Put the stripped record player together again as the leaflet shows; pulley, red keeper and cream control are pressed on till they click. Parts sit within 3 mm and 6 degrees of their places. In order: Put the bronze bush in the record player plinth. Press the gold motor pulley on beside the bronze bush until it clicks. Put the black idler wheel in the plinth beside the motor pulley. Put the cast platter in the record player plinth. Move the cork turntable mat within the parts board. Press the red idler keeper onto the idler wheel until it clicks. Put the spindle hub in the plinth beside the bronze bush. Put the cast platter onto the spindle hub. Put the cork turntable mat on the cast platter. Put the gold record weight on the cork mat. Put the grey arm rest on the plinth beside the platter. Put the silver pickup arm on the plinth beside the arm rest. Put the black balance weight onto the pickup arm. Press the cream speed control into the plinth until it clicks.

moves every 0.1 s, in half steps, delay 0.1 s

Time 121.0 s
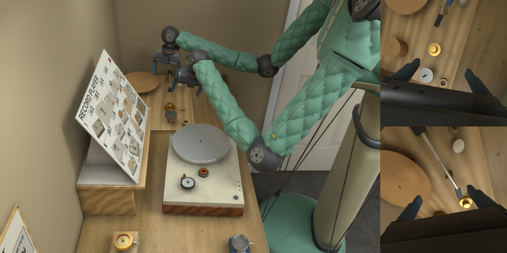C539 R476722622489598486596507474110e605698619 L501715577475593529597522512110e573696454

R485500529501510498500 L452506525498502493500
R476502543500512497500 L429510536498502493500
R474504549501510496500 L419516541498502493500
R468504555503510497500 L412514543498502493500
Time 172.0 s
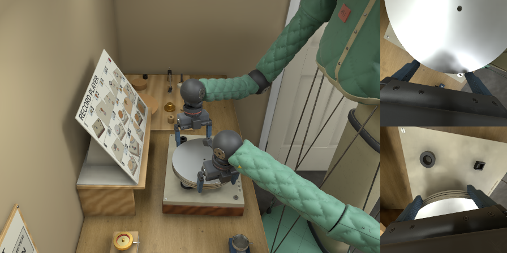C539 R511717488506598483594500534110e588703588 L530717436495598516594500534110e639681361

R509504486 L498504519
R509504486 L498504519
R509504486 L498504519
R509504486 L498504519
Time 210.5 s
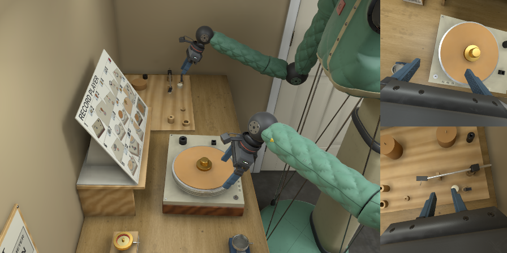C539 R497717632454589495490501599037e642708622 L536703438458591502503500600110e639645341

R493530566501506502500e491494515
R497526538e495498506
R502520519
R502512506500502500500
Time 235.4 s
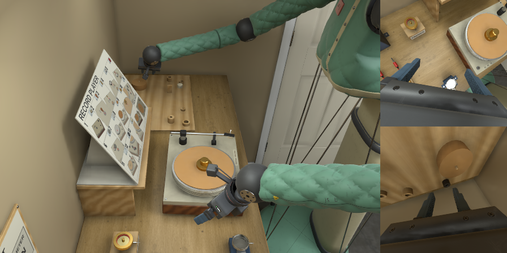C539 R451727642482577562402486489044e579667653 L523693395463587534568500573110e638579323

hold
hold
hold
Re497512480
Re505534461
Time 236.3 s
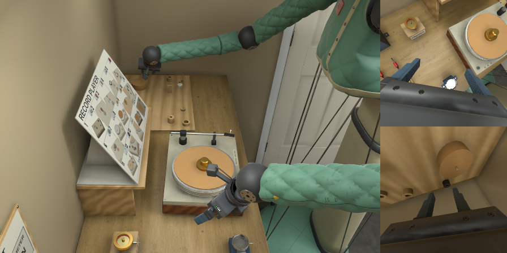C539 R451727642482577561402486490044e583676645 L523693395463587534568500573110e638579323

Re504542434
Re503540429
Re501534426
Re499532424
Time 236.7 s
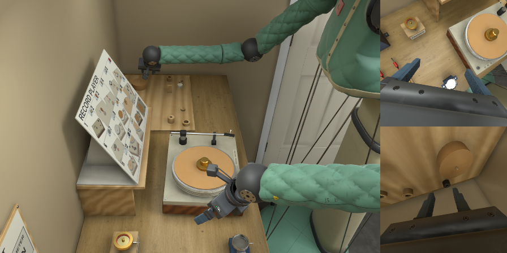C539 R451727642482577561402486490044e586686632 L523693395463587534568500573110e638579323

Re497528421
Re495524422
R501496502e491520421
Re490514429
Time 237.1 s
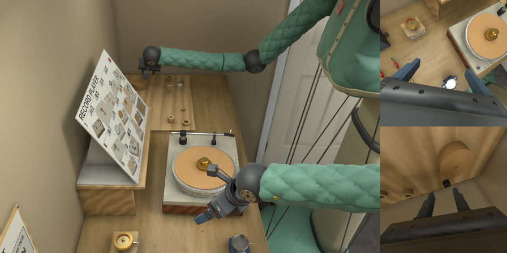C539 R451727642482577561402486489044e588693616 L523693395463587534568500573110e638579323

hold
hold
hold
R502498503
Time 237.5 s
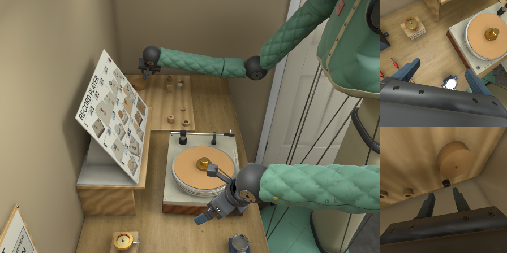C539 R451727642482577562402486489044e588695608 L523693395463587534568500573110e638579323

hold
R501498504500498500500
R497500515502496499500
R492504529505494496500e482488506
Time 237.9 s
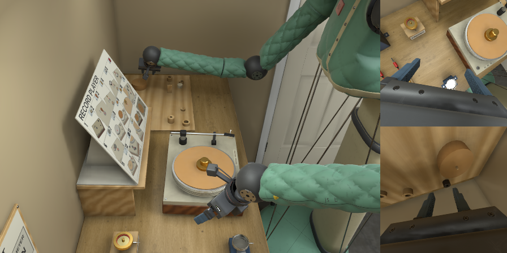C539 R451727643482577562402486489044e588695608 L523693395463587534568500573110e638579323

R484508545508490494500
R480514559511486491500
R480520559515480491500
R484522548515478491500
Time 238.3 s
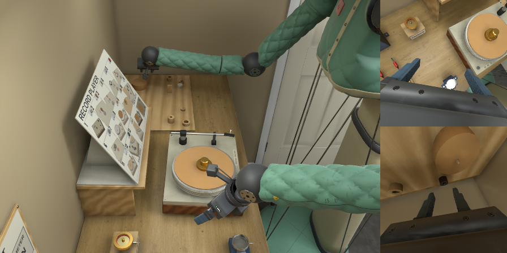C539 R448729652481574565402491481044e585692613 L523693395463587534568500573110e638579323

R492518526511484491500
R499510511506492495500
R501504502503496498500
hold
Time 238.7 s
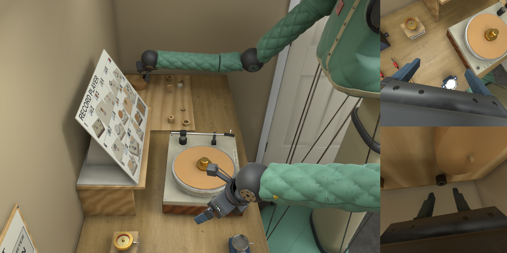C539 R445734658477569569405500469044e584690618 L523693395463587534568500573110e638579323

hold
hold
R501514507501498502500
R499528511
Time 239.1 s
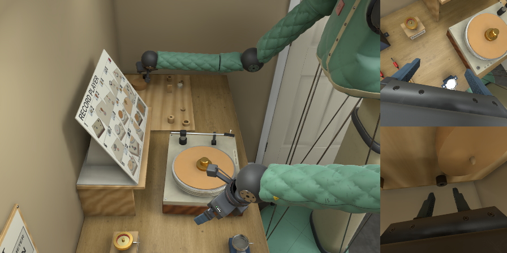C539 R445734658477569569405501468044e584690619 L523693395463587534568500573110e638579323

R500530510
R501526504
R501520502
R503512500
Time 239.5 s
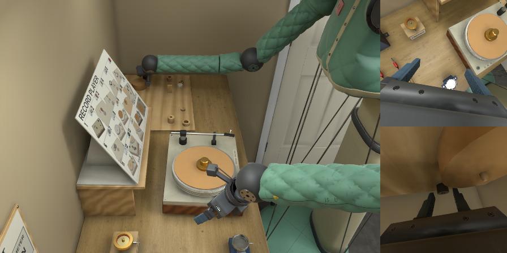C539 R445741660476568569405500468044e584690619 L523693395463587534568500573110e638579323

R503504500
hold
R501498502498500501460
R501498502498500501460
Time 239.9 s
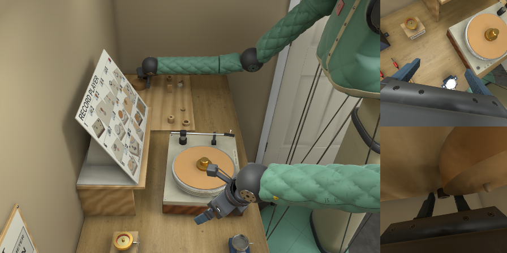C539 R445743660476568569405500468044e584690618 L523693395463587534568500573110e638579323

R501498502500500500460
R501498502500500500462
hold
hold
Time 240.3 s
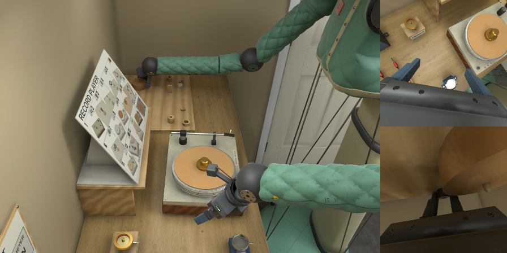C539 R444743660476568569405500468027e584690618 L523693395463587534568500573110e638579323

R504496502
hold
hold
R501498502
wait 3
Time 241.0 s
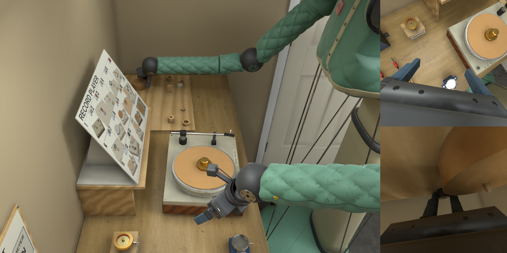C539 R445743660476568569405500468027e584690618 L523693395463587534568500573110e638579323

R503474500494506505500
R505454496489512509500
R510456477483518511500
R516466452478522514500
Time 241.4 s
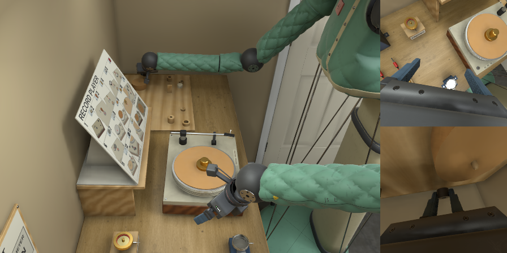C539 R445737659477571566404494474027e584690618 L523693395463587534568500573110e638579323

R522474427479522516500e505520441
R528478409479520516500
R529482401478522514500
R529486404477524516500
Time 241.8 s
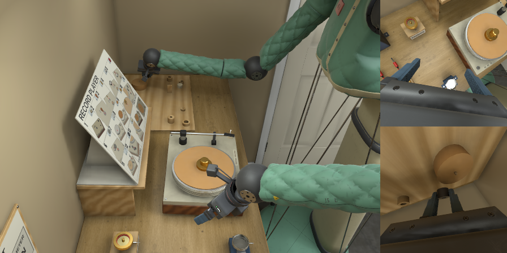C539 R450732641478579557403479492027e588696607 L523693394463587534568500573110e638579323

R526488406475524517500
R526488406475524517500
R526486409478524517500e512512417
R527486408479522516500e513510416
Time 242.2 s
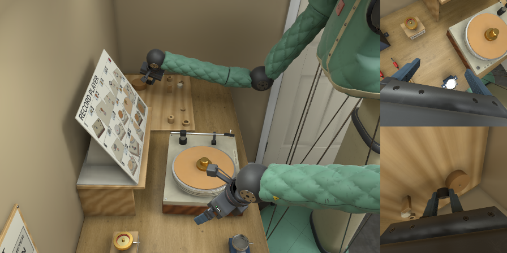C539 R455729620477586546407467514027e593701592 L523693395463587534568500573110e638579323

R527488408477522516500e515510418
R526486409477524516500e515506418
R526486409477524516500e518504415
R526486406478524517500e521502423
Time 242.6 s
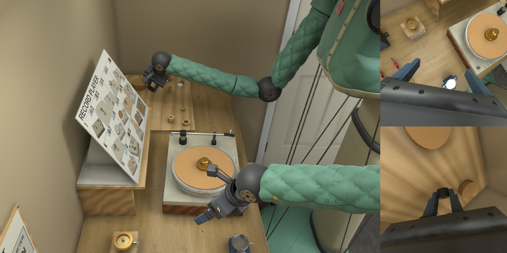C539 R461727599473590535416461537027e598704574 L523693394463587534568500573110e638579323

R524486408478522517500e523506462
R524484408475522517500e526508495
R524484408475524517500e524508502
R526486409477524516500e524508492
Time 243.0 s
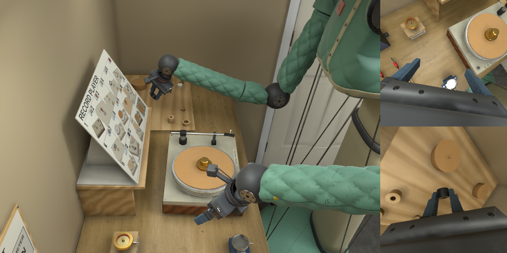C539 R466724578467591524430459558027e606706564 L523693395463587534568500573110e638580324

R524484408475522517500e523508497
R525484405475522517500e522508508
R524484408475522517500e521506507
R524486410477522516500e521506494
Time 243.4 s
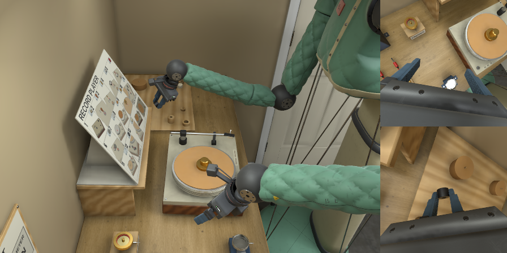C539 R472720554458590514449464578027e614709565 L523693395463587534568500573110e638580323

R523484409476522518500e518504494
R523482409476522518500e516504498
R526482409475524517500e515504493
R524482408475524517500e512502493
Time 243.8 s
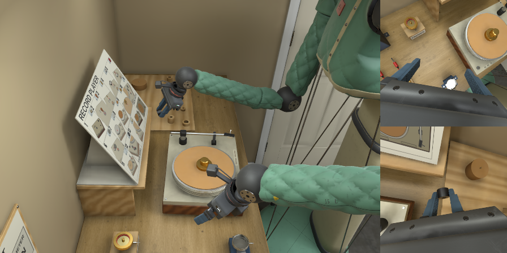C539 R476717533448585507469474591027e620710564 L523693395463587534568500573110e638580323

R525482405477522516500e508500497
R526484406477520516500e507500489
R524492410478520517500e505502491
R521500426479520516500e509500485
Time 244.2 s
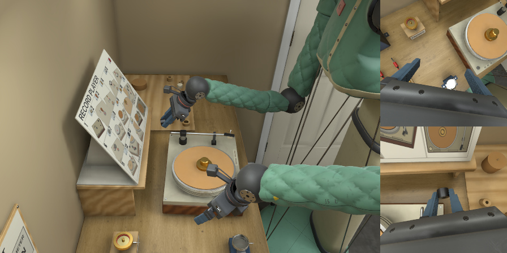C539 R481715515440580502485486598027e623711563 L523693395463587534568500573110e638580323

R513506449480518513500e508500494
R508510474483514511500e499500511
R505510491489510509500e496502511
R503506500494506505500
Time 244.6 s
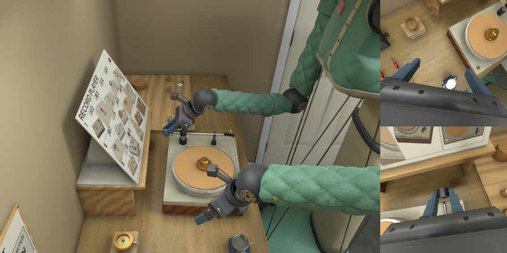C539 R483717504432574501499499600027e626712565 L523693395463587534568500573110e638580323

hold
hold
hold
hold
hold
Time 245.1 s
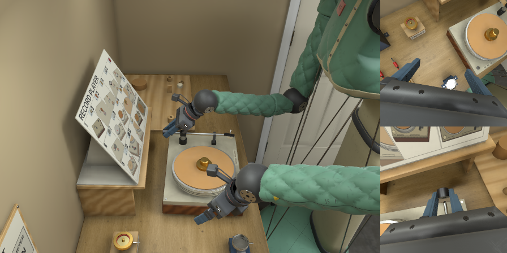C539 R483718504432573500500500600027e627712564 L523693394463587534568500573110e638580324

R500496503
hold
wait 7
R504498502
R508500501
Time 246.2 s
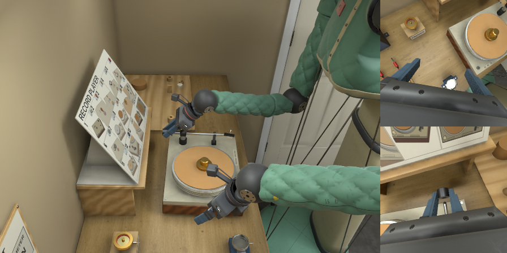C539 R483718505432573500500500600027e627712564 L523693395463587534568500573110e638580323

R513500500
R514498502
R512496503
R511496501
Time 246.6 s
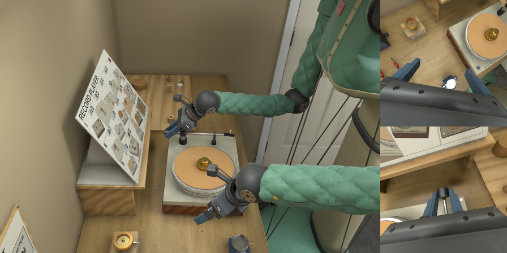C539 R485718504432573500500500600027e629712565 L523693395463587534568500573110e638580323

R513496500
R514496502
R514498502
R514498502
